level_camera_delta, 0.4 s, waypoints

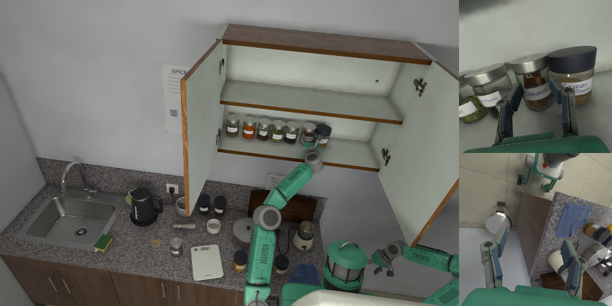R 816 1394 880, -34 94 4, -93 -34 10, 90. L 466 837 1274, 11 0 99, 99 0 -11, 47. Base. Camera 2448, 4 60 80, 100 -6 0

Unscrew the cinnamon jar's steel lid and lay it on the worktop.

R500500500 L500486499500500500500 B500500500
